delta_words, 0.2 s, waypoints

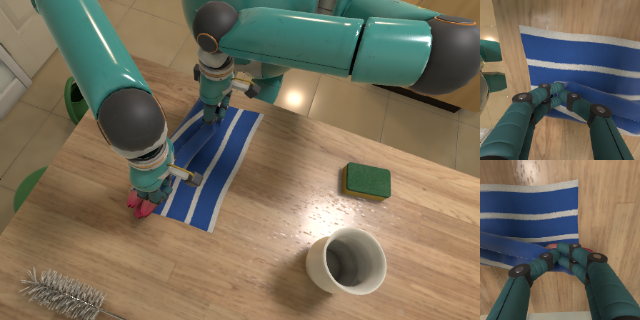R -99 544 179, 0 100 0, -35 0 -94, 0, tips 0 -7 146, 12 3 146, -12 3 146. L -6 569 354, 0 100 -1, -35 -1 -94, 0, tips 0 7 145, 12 -4 146, -12 -3 146. Base. Camera 614, 8 92 40, 100 -8 0

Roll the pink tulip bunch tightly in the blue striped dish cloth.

R right 1 down 1 tipaway 0t500511495i500494497m500493497 L right 3 down 1 near 1 tipaway 0 open 1t500479489i500515493m500515493 B501500500
